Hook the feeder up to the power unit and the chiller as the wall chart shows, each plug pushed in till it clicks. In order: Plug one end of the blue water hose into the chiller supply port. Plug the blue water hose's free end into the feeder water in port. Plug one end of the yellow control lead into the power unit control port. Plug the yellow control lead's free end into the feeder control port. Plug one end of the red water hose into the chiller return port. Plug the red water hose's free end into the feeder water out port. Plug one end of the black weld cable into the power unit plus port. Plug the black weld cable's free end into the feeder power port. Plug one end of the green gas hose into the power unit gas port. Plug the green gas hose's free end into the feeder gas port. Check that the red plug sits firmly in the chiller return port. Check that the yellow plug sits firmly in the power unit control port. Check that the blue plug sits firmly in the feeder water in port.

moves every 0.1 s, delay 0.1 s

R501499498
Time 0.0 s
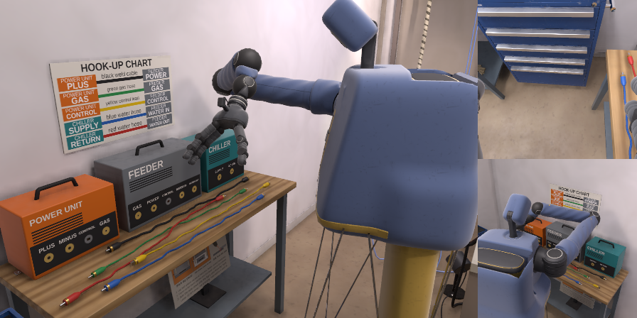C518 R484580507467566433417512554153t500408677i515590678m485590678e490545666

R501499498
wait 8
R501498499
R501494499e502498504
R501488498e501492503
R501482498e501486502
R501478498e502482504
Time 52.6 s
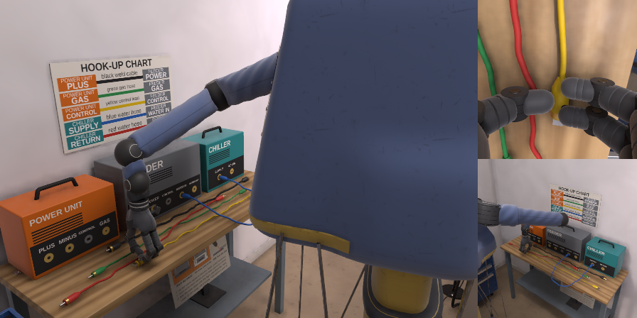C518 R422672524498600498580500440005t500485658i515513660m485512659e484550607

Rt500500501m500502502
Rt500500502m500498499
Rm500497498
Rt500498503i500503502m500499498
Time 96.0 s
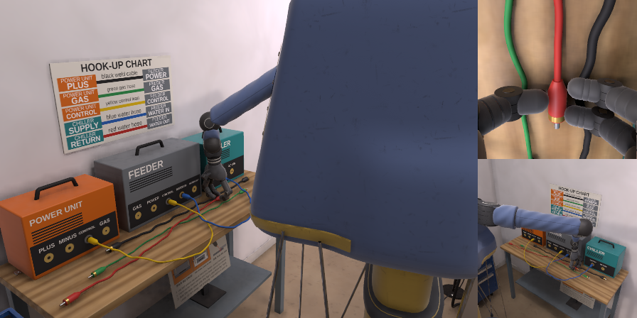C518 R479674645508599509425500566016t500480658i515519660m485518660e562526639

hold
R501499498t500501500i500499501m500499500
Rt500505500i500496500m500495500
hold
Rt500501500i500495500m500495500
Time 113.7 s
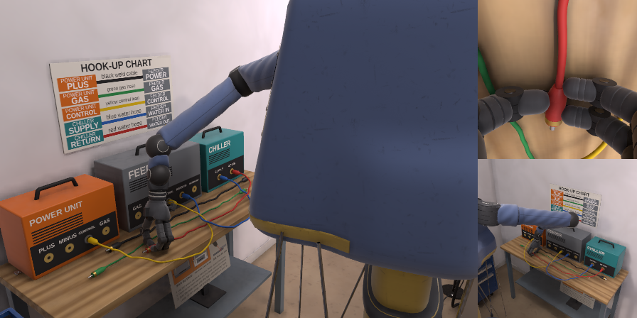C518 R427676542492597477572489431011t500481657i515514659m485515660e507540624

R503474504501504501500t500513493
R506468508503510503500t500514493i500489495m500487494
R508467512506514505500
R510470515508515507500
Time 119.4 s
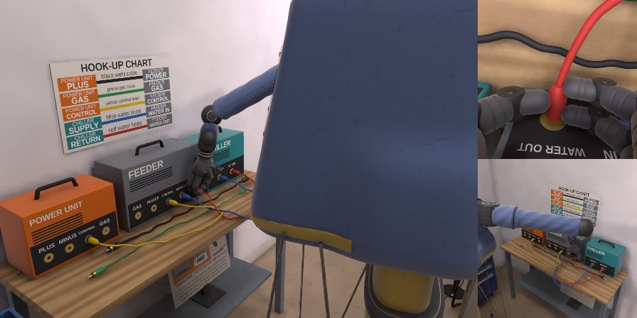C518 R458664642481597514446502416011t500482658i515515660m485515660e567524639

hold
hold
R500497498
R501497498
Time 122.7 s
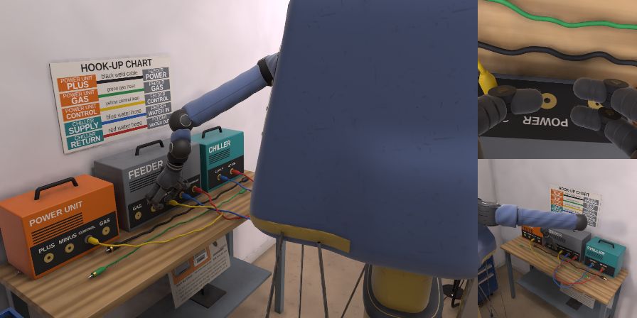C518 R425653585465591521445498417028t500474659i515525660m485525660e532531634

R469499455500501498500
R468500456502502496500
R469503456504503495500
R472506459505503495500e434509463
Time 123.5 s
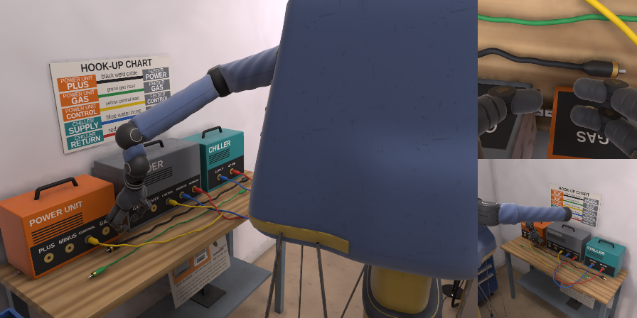C518 R401657553472592527441506420028t500474659i515525660m485525660e485538611

hold
hold
hold
R499499498499500497500
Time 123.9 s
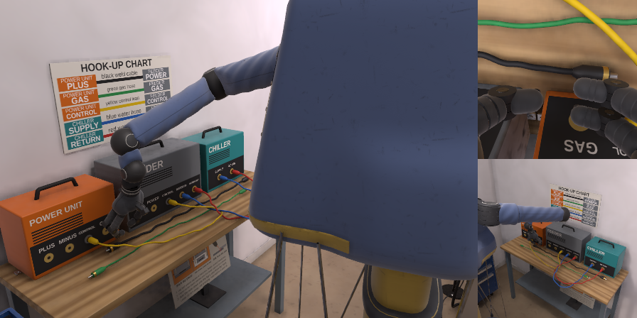C518 R400660551472592528441507420028t500474659i515525660m485525660e482540609

R498500498497501494500
R496501498496501490500e486490492
R496502499495500487500e479479489
R495500498495500486500e476475487
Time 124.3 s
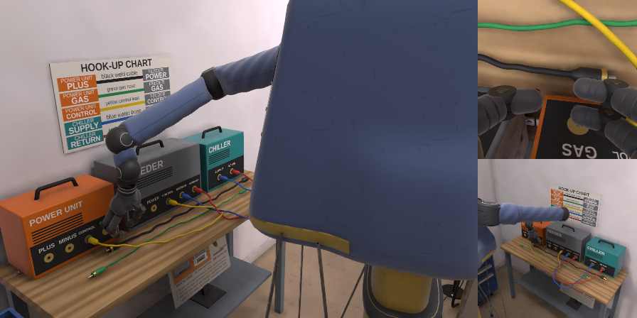C518 R399661551480595525441509420028t500474659i515525660m485525660e479539607

R496500498495501487500e478480486
R497500498496501490500e483486488
R499499499497501494500e488490491
R500499499499500497500
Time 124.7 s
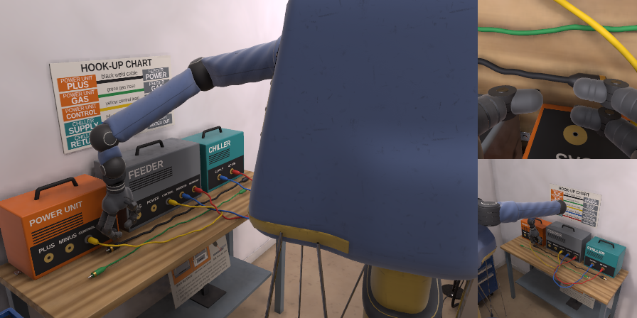C518 R398662550497598518442513420028t500474659i515525660m485525660e470530602

hold
hold
hold
R500499499
R500502500
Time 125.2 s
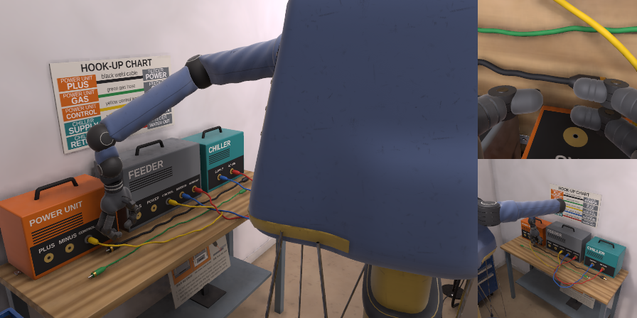C518 R398662551500598517442514420028t500474659i515525660m485525660e469528600

R501504500
R501505500
R501504500
R501504499
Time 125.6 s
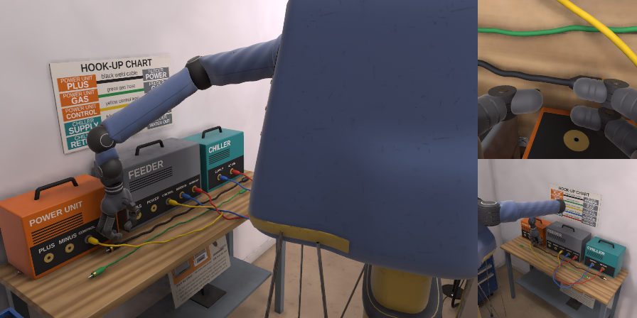C518 R397664551500598517442514420028t500474659i515525660m485525660e469529600

R500504499
R500505500
R501505500
R501504500
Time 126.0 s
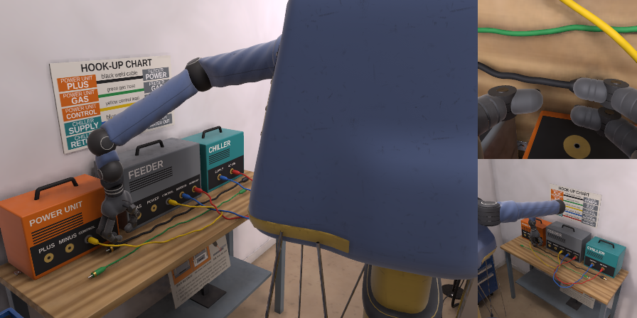C518 R397666551500598517442514419028t500474659i515525660m485525660e469531600

R500504500
R500504500
R501504500
R501504500
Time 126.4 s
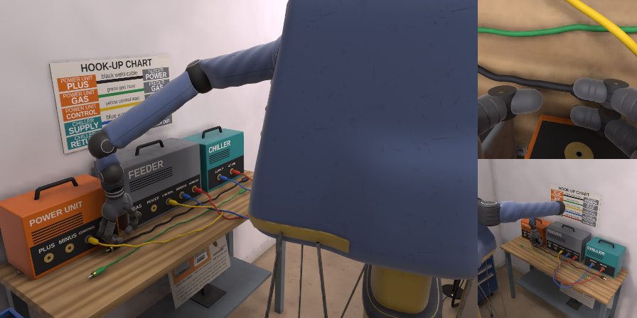C518 R397669552500598517442514420028t500474659i515525660m485525660e469532600

R500504500
R500504499
hold
R501500499
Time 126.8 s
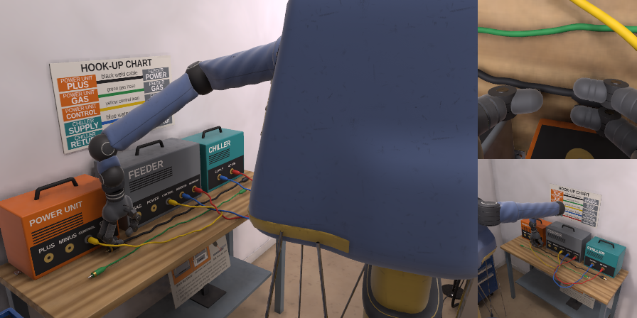C518 R397671552500598517442514420028t500474659i515524660m485524660e469534599

hold
hold
R504500497
R508500494e500500500
R512500491e500501500
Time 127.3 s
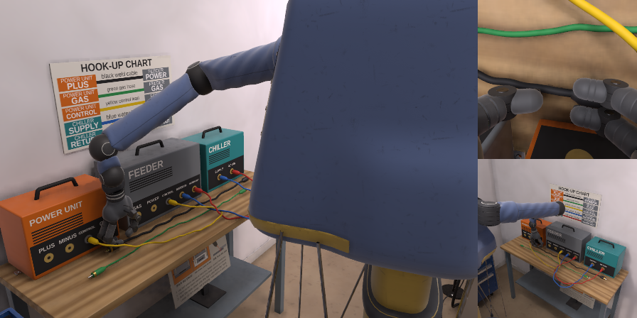C518 R398671552499598517442514419028t500474659i515524660m485524660e469534600

R514500489e501501501
R515500489m500501501
R515500489
R513500491
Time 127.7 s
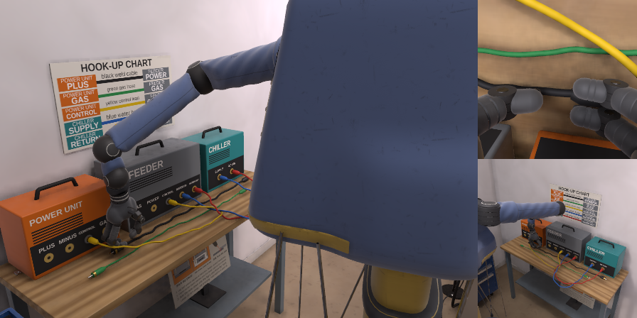C518 R402671548499598517442513420028t500474659i515524660m485524660e470533600

R511499492
R507494494
R504490497500498499500m500501501
R502491498500494500500i500501500
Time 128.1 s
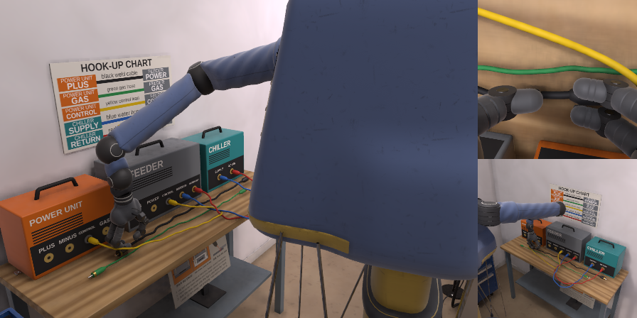C518 R406670546499599517442514420028t500474659i515524660m485525660e471534601

R502495497500490501500m500499500
R502497496500486501500m500499499
R501498496499482501500
R501498496499480502500e507495507
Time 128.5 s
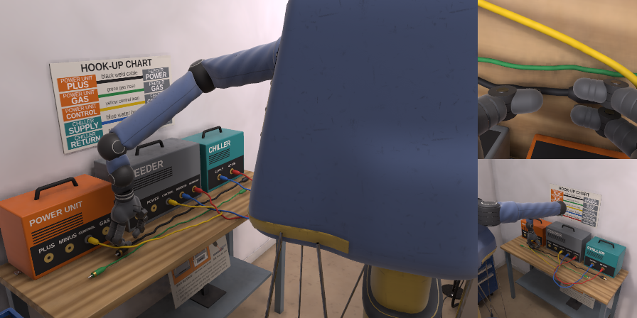C518 R406668545497599516451513414028t500474659i515524660m485525660e472532602

R501498497499480502500e508494508
R499498497498481502500
R500499497498482501500
R500499497498482501500
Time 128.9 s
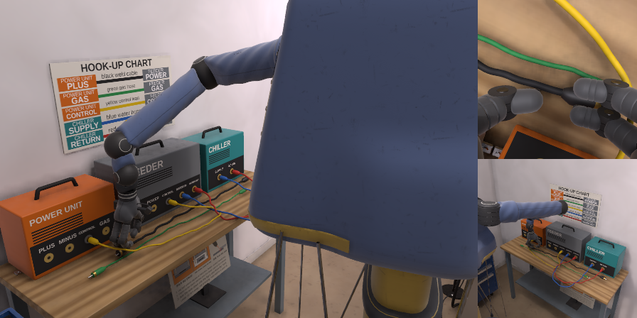C518 R405668544491599513477510403028t500474659i515525660m485524660e474529605

R499498497498481501500
R499498497498481501500e508494508
R499497497498481501500
R500498497498482501500
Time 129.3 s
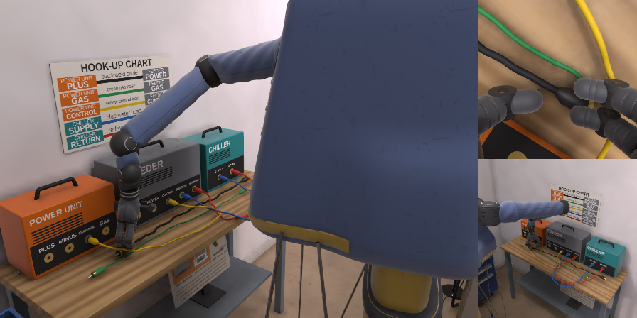C518 R405668543487599507504507400028t500474659i515525660m485524660e477528608

R500498497498482501500m500501501
R499499497498482501500i500499500
R499498496498482501500
R499498497498482500500e503495503
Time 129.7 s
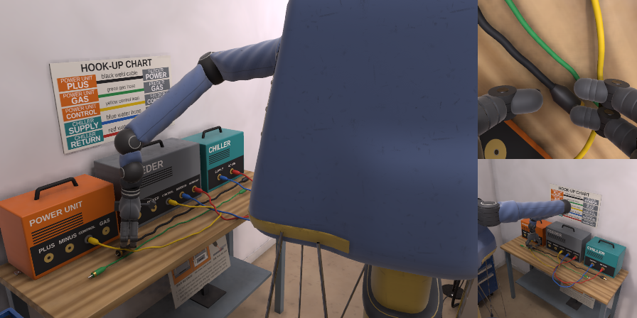C518 R404668542485599500530505405028t500474659i515525660m485524660e480526610

R499498497498481500500
R499498497498481500500
R499498497498482500500
R498498497498482500500
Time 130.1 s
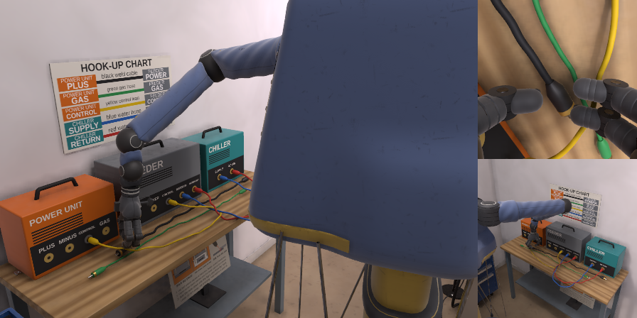C518 R404668541486599494554502416028t500474659i515524660m485524660e481524611

R498499497498482499500e495495497
R499499497498482499500
R499498497498481499500
R499498497498482499500
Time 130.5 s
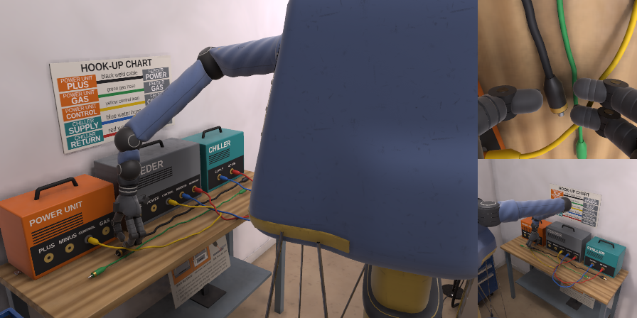C518 R403668540490599487575499433028t500474659i515524660m485524660e479521611

R499498497499483499500
R499499497499486499500
R499498498499490500500
R500498499500495500500
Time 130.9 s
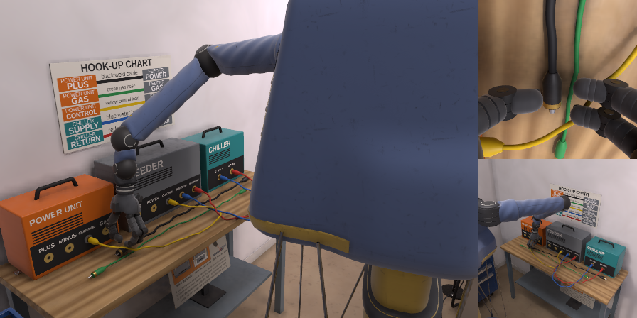C518 R403667539495598483588497453028t500474659i515524660m485524660e477519609

R501498499500498500500
hold
hold
R503500504501501500500
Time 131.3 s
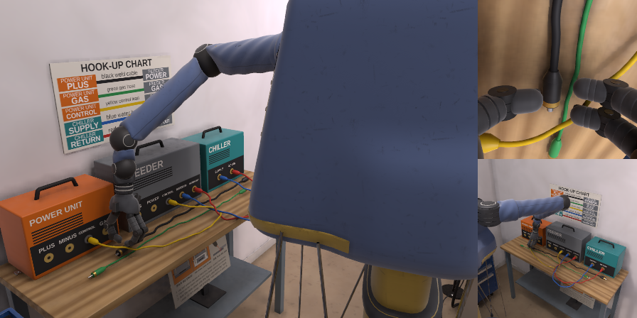C518 R402667539496598483591496458028t500474659i515524660m485524661e476519609

R506501509501502499500e504499503
R507501511501502499500e505498504
R506500508501502500500
R504499504
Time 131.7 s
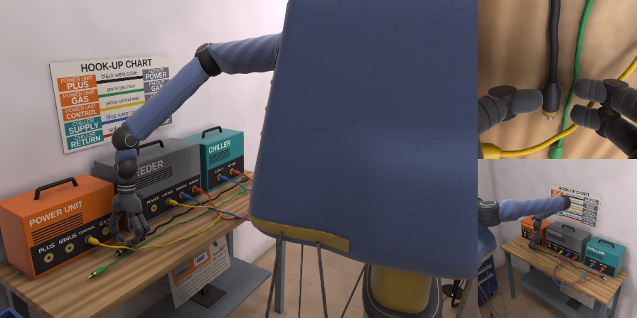C518 R404668543496599483590496456028t500474659i515524660m485524661e478518610

R501498501
hold
hold
hold
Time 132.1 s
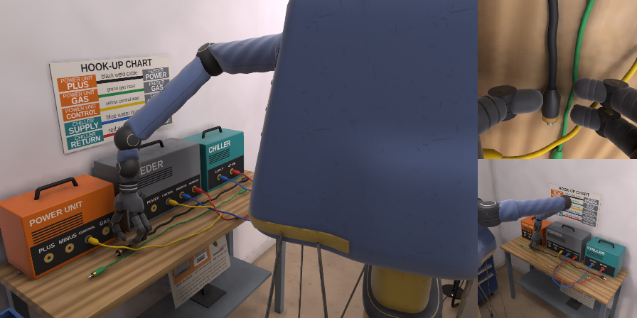C518 R405668544496599484589497455028t500474659i515524660m485524661e479518610

R501500499501500500500
R501501500
R500501500
R500502499
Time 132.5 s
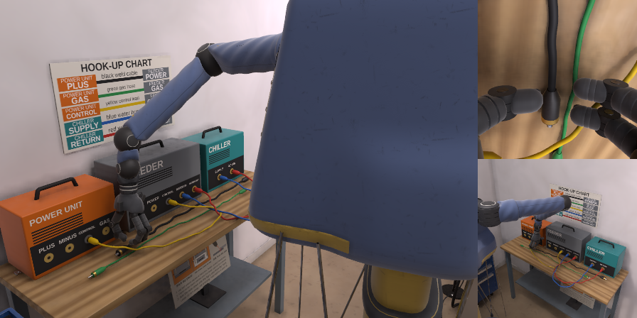C518 R405669544496599485589497455028t500474659i515524660m485524661e478518610

R500503499500500499500
R501504499
R501505498
R501505498
